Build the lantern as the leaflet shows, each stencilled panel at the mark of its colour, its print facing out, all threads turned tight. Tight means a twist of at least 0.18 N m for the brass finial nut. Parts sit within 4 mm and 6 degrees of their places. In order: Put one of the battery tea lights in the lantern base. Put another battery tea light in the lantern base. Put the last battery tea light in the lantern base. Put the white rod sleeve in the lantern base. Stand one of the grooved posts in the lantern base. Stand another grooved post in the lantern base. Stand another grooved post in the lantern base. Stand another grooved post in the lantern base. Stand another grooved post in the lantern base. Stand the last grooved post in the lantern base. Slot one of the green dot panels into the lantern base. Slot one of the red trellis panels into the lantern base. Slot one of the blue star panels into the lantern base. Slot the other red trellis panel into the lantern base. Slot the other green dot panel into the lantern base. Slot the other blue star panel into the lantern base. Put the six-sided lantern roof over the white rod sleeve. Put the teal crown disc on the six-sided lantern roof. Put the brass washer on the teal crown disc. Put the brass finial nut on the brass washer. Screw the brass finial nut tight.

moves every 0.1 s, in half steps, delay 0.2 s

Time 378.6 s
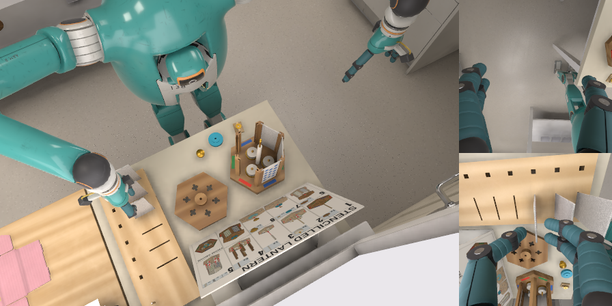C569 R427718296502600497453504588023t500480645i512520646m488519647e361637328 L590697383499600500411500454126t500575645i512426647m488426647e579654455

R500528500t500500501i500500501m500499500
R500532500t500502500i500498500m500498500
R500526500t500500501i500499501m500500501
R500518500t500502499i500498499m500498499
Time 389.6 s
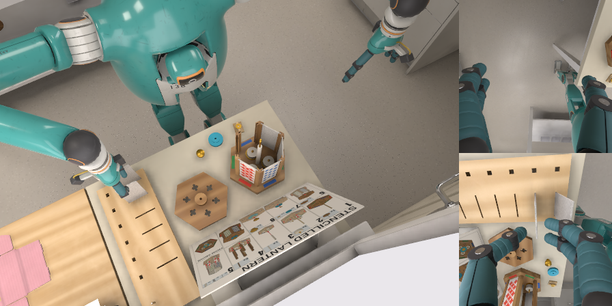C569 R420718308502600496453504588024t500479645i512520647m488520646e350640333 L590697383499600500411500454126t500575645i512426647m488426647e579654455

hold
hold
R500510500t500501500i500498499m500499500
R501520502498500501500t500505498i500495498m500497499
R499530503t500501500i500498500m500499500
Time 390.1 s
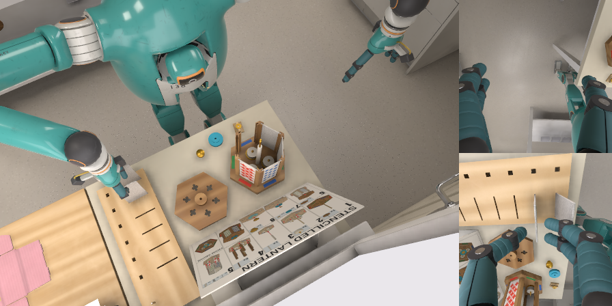C569 R420719308502600496453504588023t500479645i512520647m488520646e351640333 L590697383499600500411500454126t500575645i512426647m488426647e579653456

R500532500t500503499i500497499m500498499
R499528498499500498500t500505499i500496499m500496499
R500520500t500499500i500500501m500501500
Rt500501500i500499500m500499500
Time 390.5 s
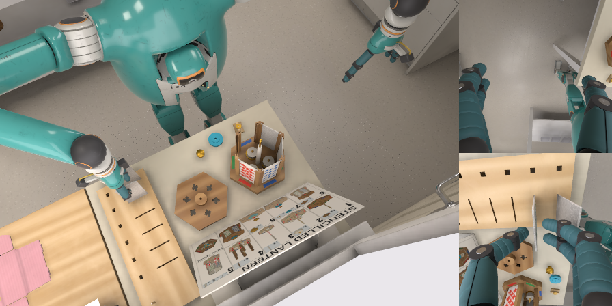C569 R420725308502600495453505588016t500483644i512516646m488517646e351642331 L590697383499600500411500454126t500575645i512426647m488426647e579654455

Rt500499501i500501501m500500501
R500500500t500501500i500499499
Rt500504499i500496499m500497500
Rt500502500i500497500m500497500
Rt500503501i500497501m500496500
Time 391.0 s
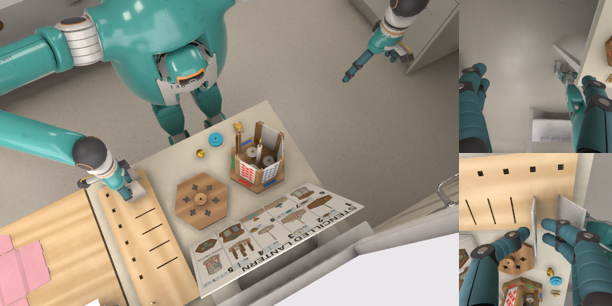C569 R420727308503600495453505588015t500484645i512516646m488517646e351642331 L590697383499600500411500454126t500575645i512426647m488426647e579653455

Ri500497501m500496500
Rt500503501i500496501m500496501
Rt500504500i500495500m500496500
Rt500505500i500494500m500495500
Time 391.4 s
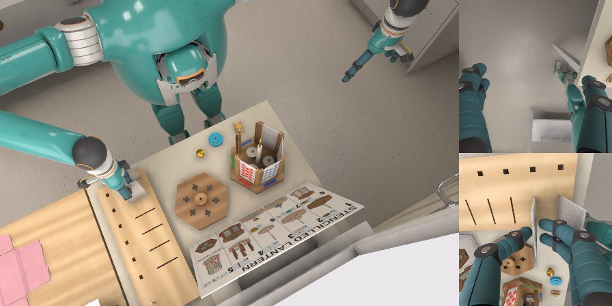C569 R420727308503600495453505588007t500487645i512511647m488512646e351642331 L590697383499600500411500454126t500575645i512426647m488426647e579654455

Rt500505500i500494500m500495500
Rt500501500i500499500m500495500
Rt500502498i500497498m500499499
Rt500506497i500495497m500497498
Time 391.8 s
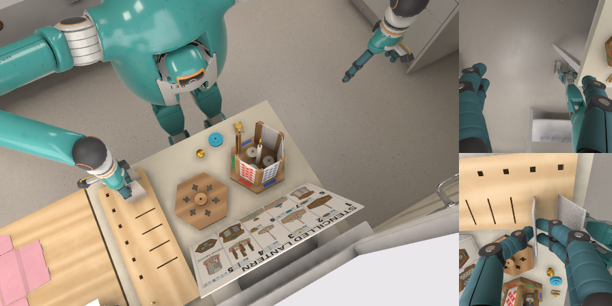C569 R420727308503600495453505588000t500491646i512508648m488508647e351642331 L590697383499600500411500454126t500575645i512426647m488426647e579653455

Rt500510496i500493497m500495497
hold
R500498500
R500484500i500493497
R503468501
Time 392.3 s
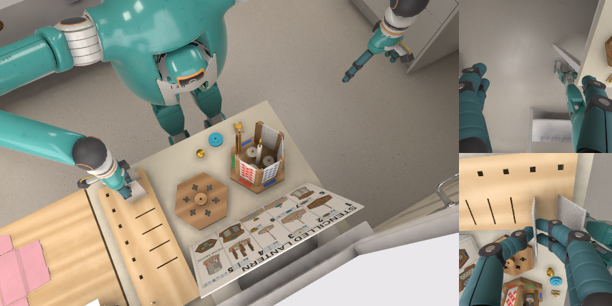C569 R420727308503600495453505588000t500492645i512507647m488508646e351642331 L590697383499600500411500454126t500575645i512426647m488426647e579654455

R516452505501494502500m500494497
R537442511501486502500
R565442522501478502500
R587446530503470501500
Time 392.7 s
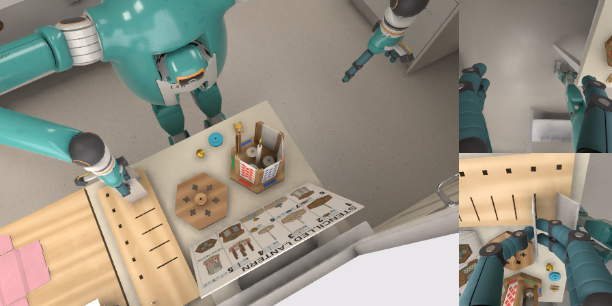C569 R423718309502600495450505587000t500492645i512507647m488508646e353639332 L589697383500600500411500454126t500575645i512426647m488426647e579653456

R599448534505462503500
R601450534503460503500e593458477
R599452534503458501500e596462487
R599452536503456501500e596468491
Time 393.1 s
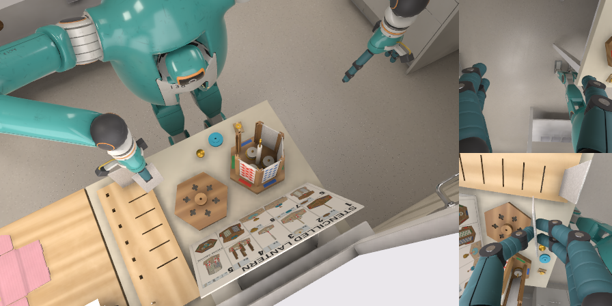C569 R442706316501600498430502571000t500492645i512507647m488508646e372630326 L590697383500600501411500454126t500575645i512426647m488426647e579654455

R601450535503454503500e599472496
R601452535503454503500
R601452535503456503500
R599452534501460504500
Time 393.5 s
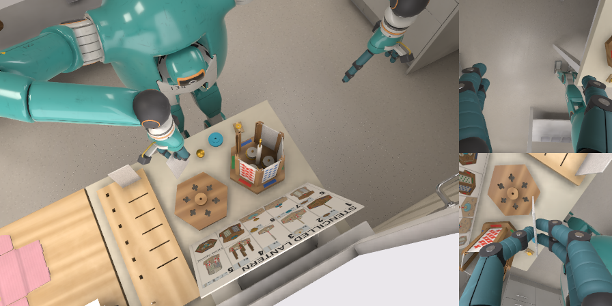C569 R464696324499600500410499544000t500492645i512507647m488508646e394624325 L589697383499600501411500454126t500575645i512426647m488426647e579654455

R594456533501464502500
R589462531501468502500e589496523
R575472527501476502500e577496526
R559484521500484500500
